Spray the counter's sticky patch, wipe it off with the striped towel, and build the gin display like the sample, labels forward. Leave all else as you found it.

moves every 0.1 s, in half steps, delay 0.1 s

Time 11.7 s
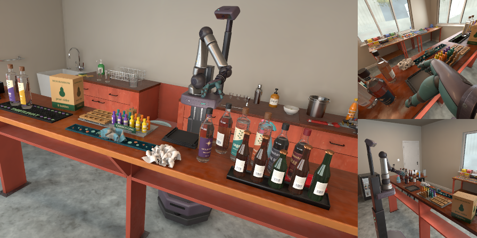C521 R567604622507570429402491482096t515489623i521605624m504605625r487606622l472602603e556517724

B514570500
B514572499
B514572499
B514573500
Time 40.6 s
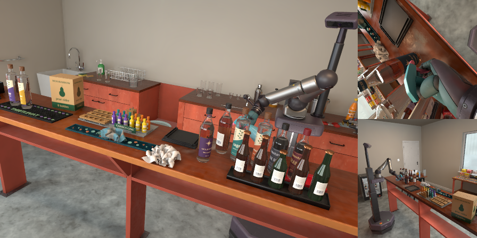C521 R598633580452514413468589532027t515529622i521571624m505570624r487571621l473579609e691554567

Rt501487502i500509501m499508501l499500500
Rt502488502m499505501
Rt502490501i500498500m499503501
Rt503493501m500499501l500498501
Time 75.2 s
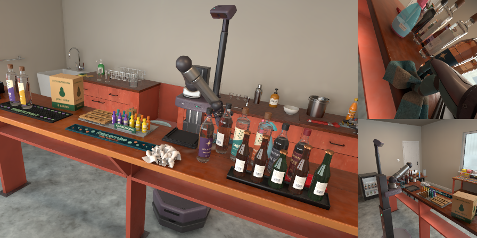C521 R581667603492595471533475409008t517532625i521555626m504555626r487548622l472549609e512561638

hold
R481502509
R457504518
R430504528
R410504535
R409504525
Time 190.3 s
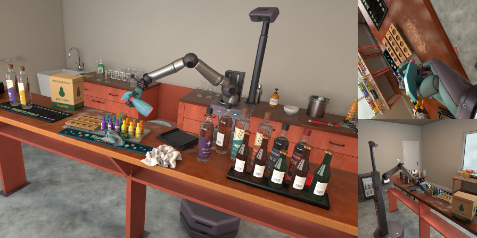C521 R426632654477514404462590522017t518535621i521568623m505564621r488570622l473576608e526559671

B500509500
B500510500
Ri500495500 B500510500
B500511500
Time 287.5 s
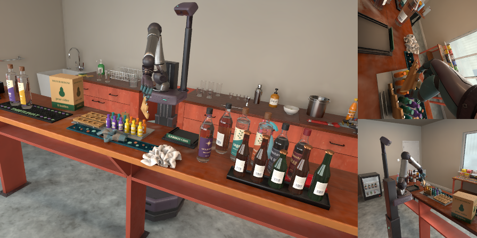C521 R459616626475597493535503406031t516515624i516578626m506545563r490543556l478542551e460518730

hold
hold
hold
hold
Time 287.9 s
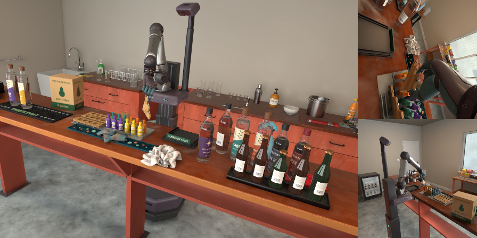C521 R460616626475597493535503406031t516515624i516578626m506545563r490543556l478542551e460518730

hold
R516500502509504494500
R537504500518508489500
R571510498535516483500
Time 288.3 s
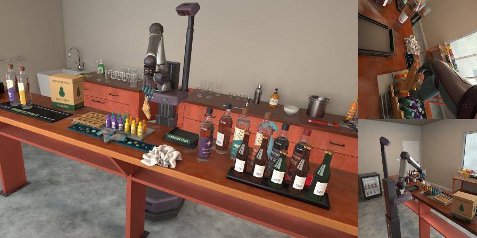C521 R461616626476597496534504406031t516515624i516578626m506545563r490543556l478542551e460518728

R598514495545524486500e480516423
R614518497548534496500
R618520498543540509500
R620522499533544522500
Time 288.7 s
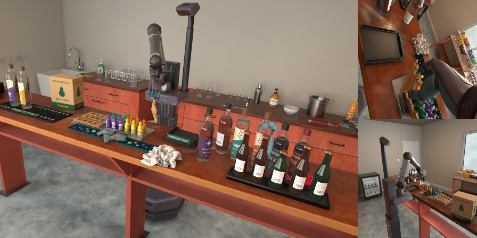C521 R476619626484596522522525406031t516515624i516578626m506545563r490543556l478542551e458521715

R625524502518548536500
R628530505504550545500
R627538506488552551500
R624548507473550550500
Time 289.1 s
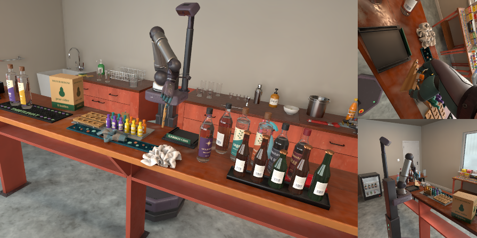C521 R496623627474589538491537408031t516515624i516578626m506545563r490543556l478542551e470526698

R616564508461546546500e622554411
R600576509460538538500
R568578508471528526500
R540566507485518514500
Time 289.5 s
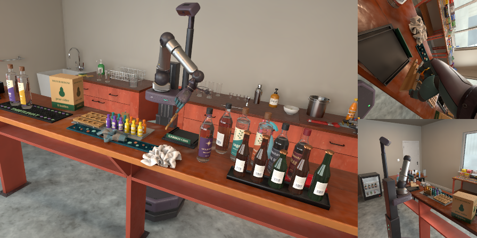C521 R514634627461587530461514409031t516515624i516578626m506545563r490543556l478542551e489535684

R515540503496510505500
R505518504
hold
hold
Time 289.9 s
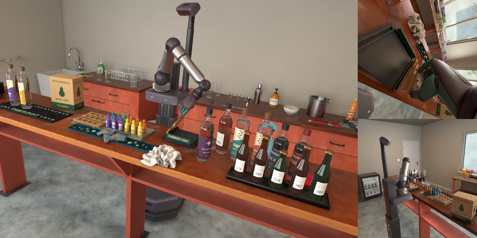C521 R517641627459586530454509411031t516515624i516578626m506545563r490543556l478542551e492538681

hold
R500504503502500507500
R499510502505500514500
R499512502
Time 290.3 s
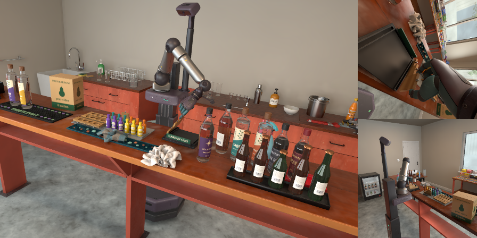C521 R517641628458585531454509411031t516515624i516578626m506545563r490543556l478542551e494540680

R498512503
R498510503
R499510504
hold
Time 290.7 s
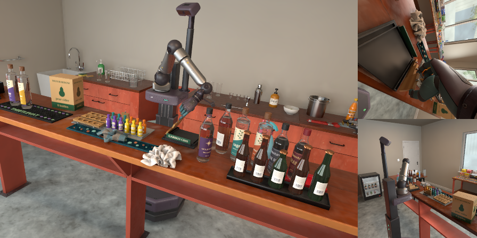C521 R517643627454583532454508412031t516515624i516578626m506545563r490543556l478542551e495541678

R502504501
R504502501
R506502499
R506502499500500497500
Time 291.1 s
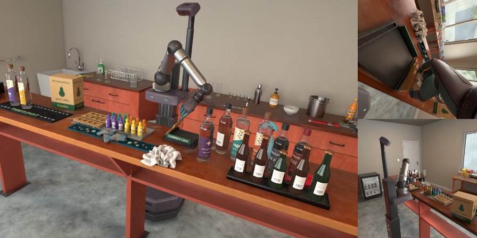C521 R518645627454583532454509412031t516515624i516578626m506545563r490543556l478542551e496542678

R500500500496500492500
R488494506490502480500
R475488514484504468500
R466486520480504463500
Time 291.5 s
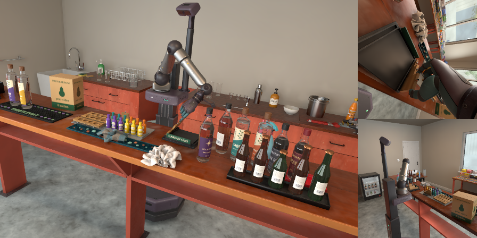C521 R518645627459586530454509412031t516515624i516578625m506545563r490543556l478542551e493539680

R463488520480504460500
R465492521478504462500e440452555
R466494520481504461500e444458556
R464498518482504464500
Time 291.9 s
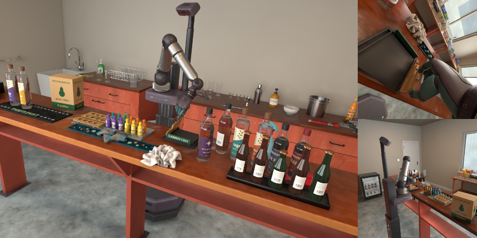C521 R513644629480596519454508412031t516515624i516578625m506545563r490543556l478542551e483530689

R464498516484504468500
R471500509488502479500
R479500505492502487500t500524495
R490506503492500497500
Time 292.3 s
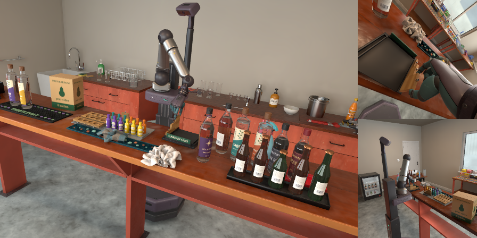C521 R508644631496599511454508412031t516515624i516578626m506545563r490543556l478542551e478526696

R497510508490500503500
R503516512488500506500
R505520514487500508500
R503516512488500506500
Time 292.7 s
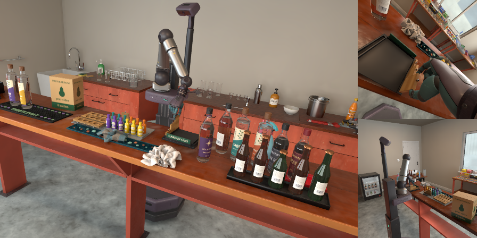C521 R508646632496600507454504411032t515514624i516577626m506545563r490543556l478542551e480526696

hold
hold
hold
hold
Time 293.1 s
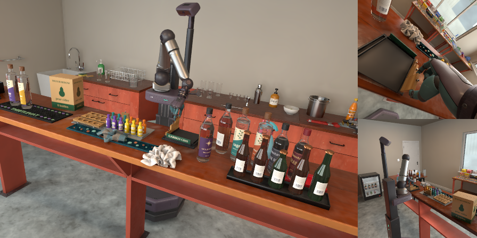C521 R509647633494600502454499411032t515514624i516577626m506545563r490543556l478542551e482527696

Rt501519497i501483497
R499494502t500506499i500494499
R497476500t500499500i500501500
R493456500500498500500t500497500i500503500
R471442489500486500500t500495500i500505500
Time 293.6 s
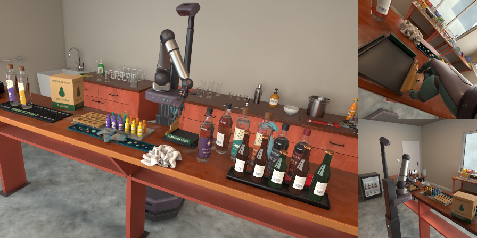C521 R509646632494600502454499411034t515513624i516579625m506545563r490543556l478542551e481526698

R444440479501470498500t500491500i500510500m500499505r500498504l500499504
R408452470500450497500t500493500i500508500m500498507r500499504l500499503
R383466466500438497500t500496500m500498508r500498507l501498506
R385480475500438497500m500500506l500499503
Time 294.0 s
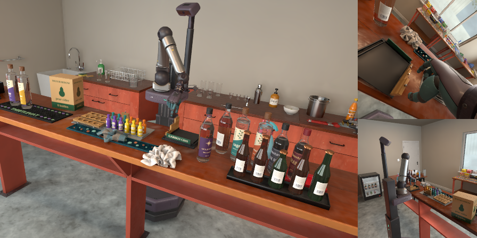C521 R499637628494600502470500405046t515505624i515588626m506543568r490542559l478541554e473521708

R400488484500446497500t500501500m500501505r499500504l500500503
R417492491498454499500r500500502l500500502
R425494494498458499500r500500502l501499502
R430494498498462499500l501499502
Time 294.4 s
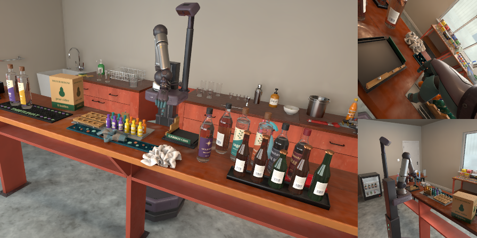C521 R483635625495600501501501400046t515505624i515588626m506544574r490541564l478540558e465520713

R431494499498464499500r500500502e386520513
R434494501498466499500r500499501e375530518
R436494503498466499500e367540522
R429494505500462497500e347558529
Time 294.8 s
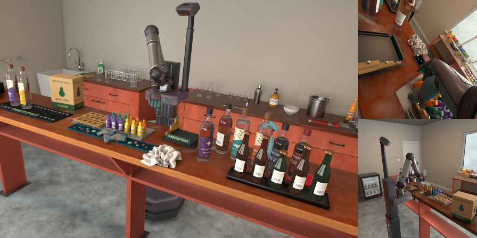C521 R473635625496600499521500402045t515505624i515588626m506544574r490540566l479539559e446524715

R412492508500452497500e319588543
R392492512501442498500e309616558
R373490521500430497500e313642569
R364490529500424497500e336658568
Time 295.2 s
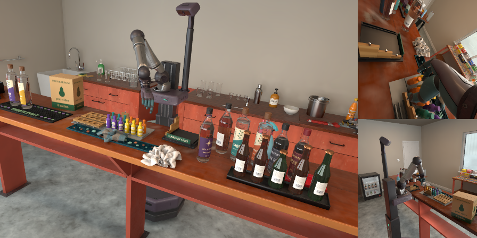C521 R458634626497600499546501411045t515505624i515588626m506544574r490540566l479539559e416541723

R362492543500420497500
R364498549501422498500
R377508556501428498500
R394520556503436500500
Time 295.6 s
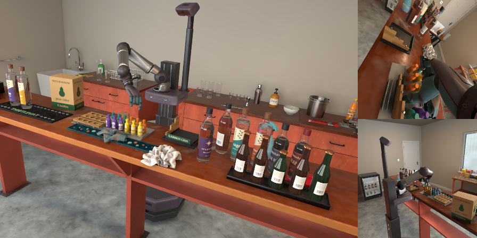C521 R436633632500600498579499439045t515505624i515588626m506544574r490540566l479539559e397564732

R430530545503454500500
R459536529504472501500
R484530515
hold
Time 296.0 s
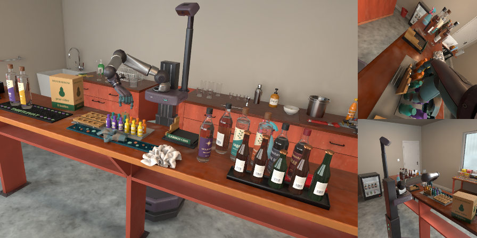C521 R424638639501600499592499461045t515505624i515588626m506544574r490540566l479539559e394573733

hold
R503500502
hold
hold
hold
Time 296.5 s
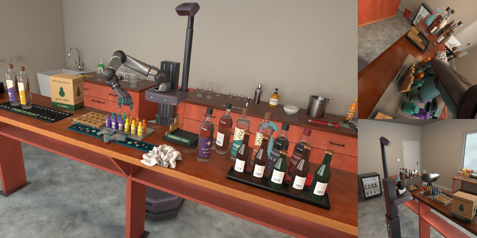C521 R424639639500600500592500462045t515505624i515588626m506544574r490540566l479539559e394573733

hold
R504498501
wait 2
R503518500
R503538500499500502500
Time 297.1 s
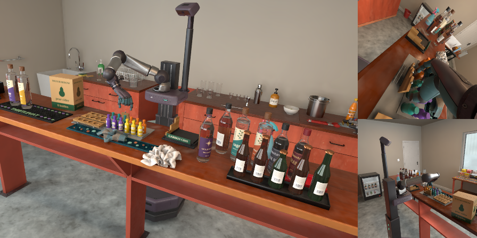C521 R424639639500600500592500461045t515505624i515588626m506544574r490540566l479539559e394572733

R503554500e488534493
R504554501e488534493
R503540502e491526496
Re496512495
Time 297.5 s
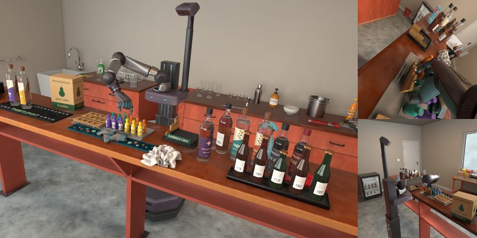C521 R424647639500600500592500461045t515505624i515588626m506544574r490540566l479539559e392577732

hold
hold
hold
Rt500505500i500495500
hold
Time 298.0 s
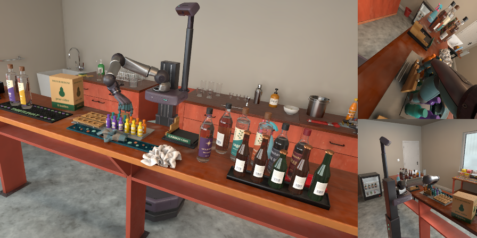C521 R424649639500600500592500462044t515506624i515588626m506544574r490540566l479539559e392578732

Rt500505500
Rt500504500i500495500
Rt500504500i500495500
hold
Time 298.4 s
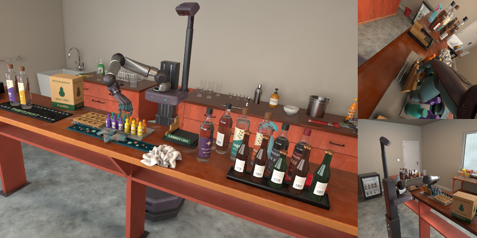C521 R424649639500600500592500462035t515512624i515581626m506544574r490540566l479539559e392578732

Rt500504500i499495500
Rt501500500i500499500
Rt501509499i501491499m500500499r500501499l500500499
Rt501518498i502483497m500500497r500500497l501500497
Rt501523496i502477495
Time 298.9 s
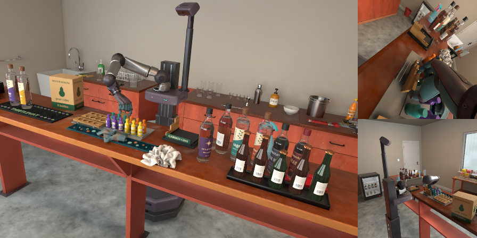C521 R424649639500600500592500462033t515514624i515579625m506544574r490540565l479539559e392578732

Rm500500497r500500497
R503486500t501524496i502476495m500500497r500500497l501500497
R503462500m500500497
R508424493m500500497r500500497
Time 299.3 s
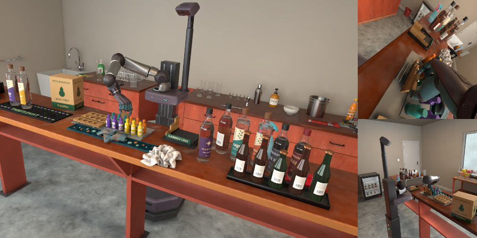C521 R424648639500600500592500462031t515515624i515578625m506544570r490540562l479539555e392577732

R515388483497504500500m500500497r500500497l500500498
R528362469496510502500
R543352455496518502500m500500497r499501497l500501498
R566370437492526504500e543422472
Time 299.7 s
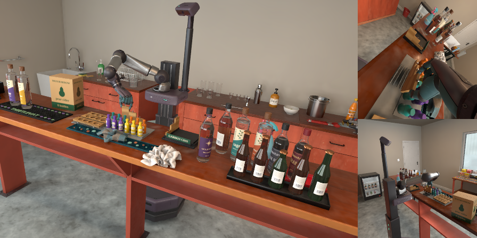C521 R426630635499600499591500459031t515515624i515577625m506544566r491540559l479539553e396566731

R595404418491536506500e548422458
R619444406488544509500t501524495m500501498r500501499l500501499
R636474399487550511500
R645494403486554512500
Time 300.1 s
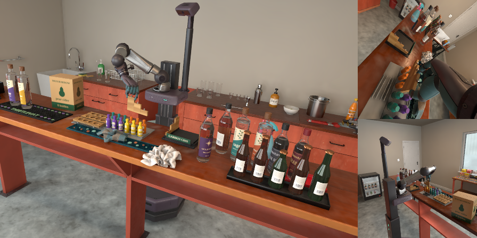C521 R441615621495600495581501441031t515515624i515578625m506544564r490541557l479540552e406552722

R652504408487556515500r500502499l500501499
R650508421487554515500e665388418
R639510436489550515500e667408424
R628512448491546513500e666432433
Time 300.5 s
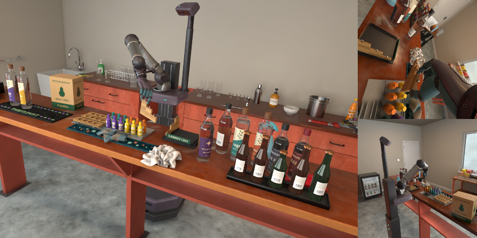C521 R465616606484598493559503419031t514515624i515578625m506545563r490543556l478542551e430534708

R620512459491544513500e661450440
R616514466493542512500
R617512472493542512500
R627514476497544515500
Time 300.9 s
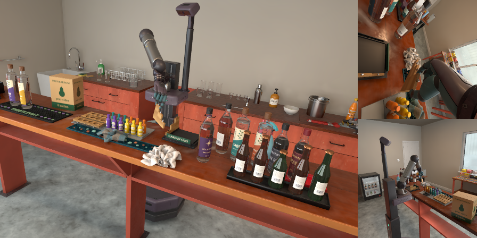C521 R485619599476597494537504407031t514515624i515578625m506545563r490543556l478542550e454528698

R640516479497548518500
R654518487499552519500
R665522495499554519500e635560408
R671522507501556518500e642576411
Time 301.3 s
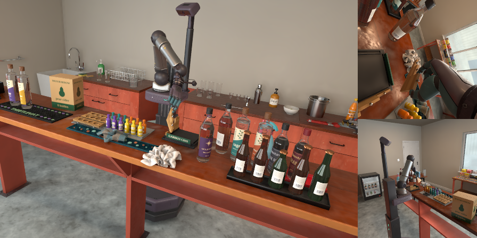C521 R507622596466594502510506401031t514515624i515578625m506545563r490543556l478542550e476533686

R674524516503556520500e652594415
R671526527504554518500
R670528536507552518500
R657542543508548513500
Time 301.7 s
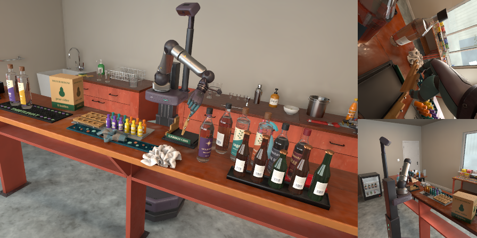C521 R535626598460590516478507403031t514515624i515578625m506545563r490543556l478542550e501548673

R637558546509542512500
R601570542506532509500
R559570531504520505500
R526554519
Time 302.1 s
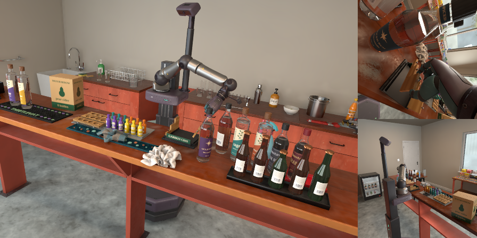C521 R557635605459587529456509410031t514515624i515578625m506545563r490543556l478542550e521568671

R506530509
hold
hold
hold
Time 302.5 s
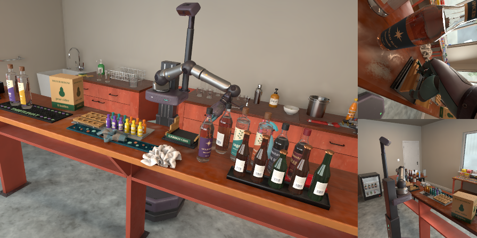C521 R559641606460586530454510412031t514515624i515578625m506545563r490543556l478542550e523571670

hold
R498498503
hold
R494498505
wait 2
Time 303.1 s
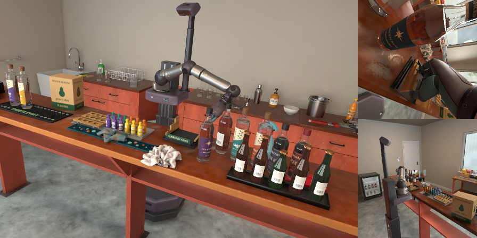C521 R559641606460586530454510412031t514515624i515578625m506545563r490543556l478542550e522570670

hold
hold
R499504502502500507500
R500510500505500514500
R502514501
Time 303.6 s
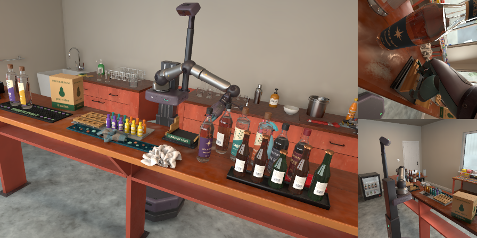C521 R559641606458586531454509412031t514515624i515578625m506545563r490543556l478542550e524573670

R502514501
R499510504
R498508503
R498506503
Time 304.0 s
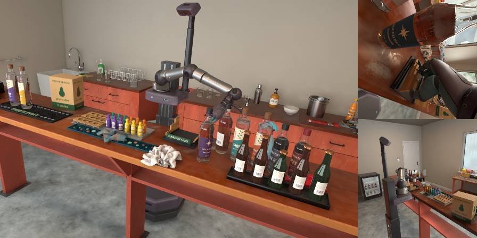C521 R559644606455583532454509412031t514515624i515578625m506545563r490543556l478542550e526576670

R500504503
R504502501
R506502499
R504502501497500498500
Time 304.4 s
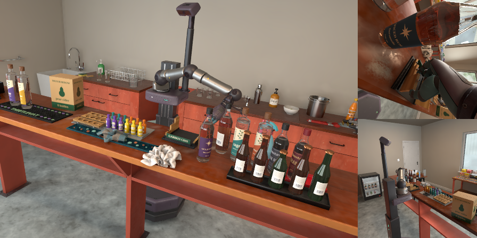C521 R560645606455583532454509412031t514515624i515578625m506545563r490543556l478542550e527578670

R500500503496500492500
R488494506490500480500
R476486512485502469500e428408494
R465484517480504463500
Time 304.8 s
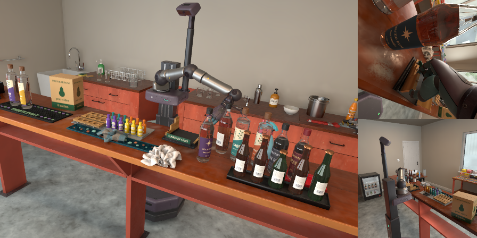C521 R560645605460587530454509412031t514515624i515578625m506545563r490543556l478542550e522570670

R465484521480504460500
R463490523480504460500
R465492521481504461500
R463496520482504464500
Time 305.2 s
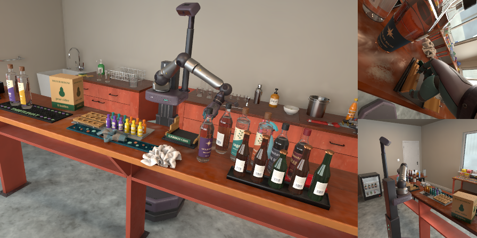C521 R555644607481596520454509412031t514515624i515578625m506545563r490543556l478542550e507554672

R465498517484504468500
R472500511488504479500
R479500505492502487500
R490504503492500497500
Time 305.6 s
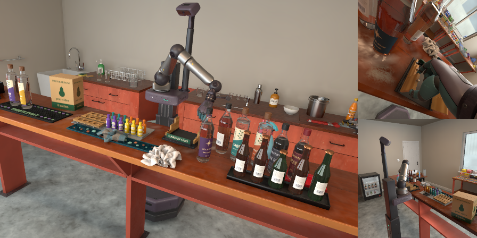C521 R550644609497599511454509412031t514515624i515578625m506545563r490543556l478542550e499546675

R497508508490500503500
R503516512488500506500
R504520515487500508500
R503516512488500506500
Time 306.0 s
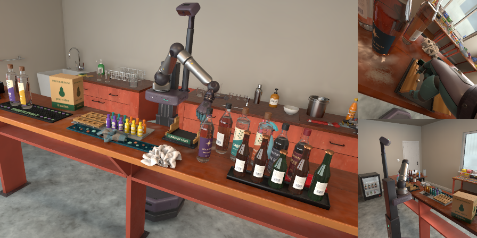C521 R550646610496600506454504411032t514514624i515577625m506545563r490543556l478542550e501545676

hold
hold
hold
R498498503500500500500
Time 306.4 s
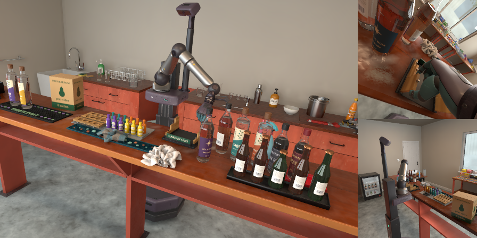C521 R551647611494600502454499411032t514514624i515577625m506545563r490543556l478542550e503546677

hold
Rt500512499i501488499
R499496502t500499500i500499500
R499486502t500498500i500502500
R498466503t500496500i500504500
R484452505t500491500i500510500m500499503r500499502l500499501e476478512
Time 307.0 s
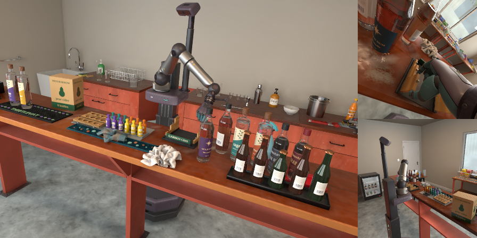C521 R550647611494600503454500411035t514512624i515579625m506545563r490543556l478542550e502545678

R456450510t501491500i500510500m500500506r500497503l500499503
R416458513t501495500i500506500m500500506r500498506l501498506
R377466516t501500500m500500506r500499504l501498506
R349470520498498499500m500499505r500500503l500499502
